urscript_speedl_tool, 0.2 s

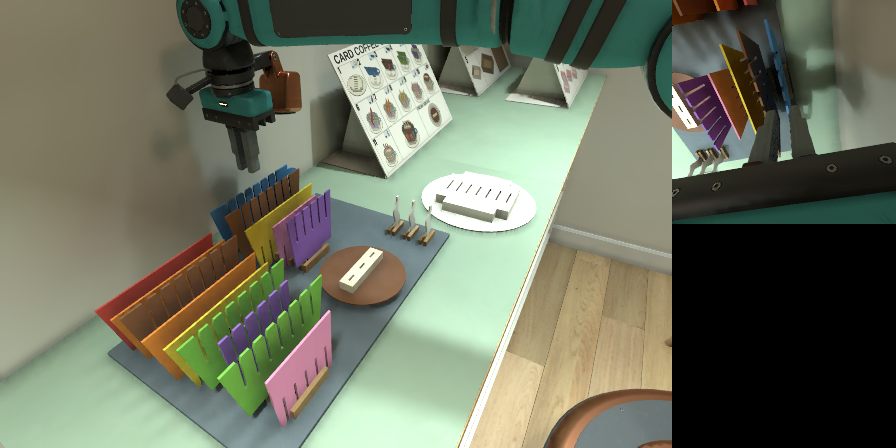R -163 294 608, 0 100 0, -83 0 56, 14. Camera 462, -3 57 82, 100 5 0

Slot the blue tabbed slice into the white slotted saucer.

speedl(in_tool([0.000, 0.003, 0.096, 0.00, 0.00, 0.00]), a=5)
rq_move(223)
